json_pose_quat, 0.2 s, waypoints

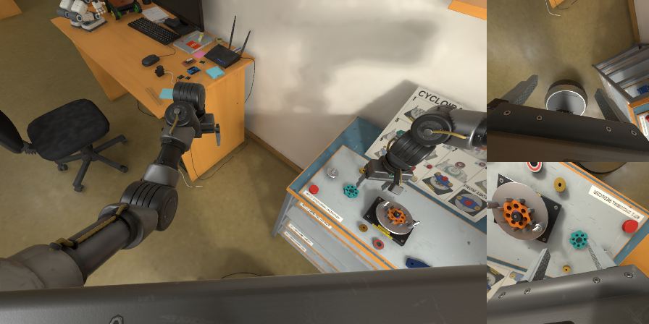R 440 -450 108, -1 0 -100, 16 99 0, 72. L 622 121 148, 0 0 -100, 0 -100 0, 110. Base. Camera 121 -3 769, 55 -3 -83, -5 -100 0
{"right": {"position": [0.440, -0.450, 0.108], "rotation": [0.003, -0.079, -0.997, -0.001], "gripper": 0.072}, "left": {"position": [0.622, 0.121, 0.148], "rotation": [0.000, -1.000, 0.000, 0.000], "gripper": 0.110}, "base": [0.000, 0.000, 0.000]}

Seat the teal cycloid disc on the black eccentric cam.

{"right": {"position": [0.463, -0.429, 0.072], "rotation": [0.000, -0.094, -0.996, 0.001], "gripper": 0.074}, "left": {"position": [0.621, 0.121, 0.148]}}
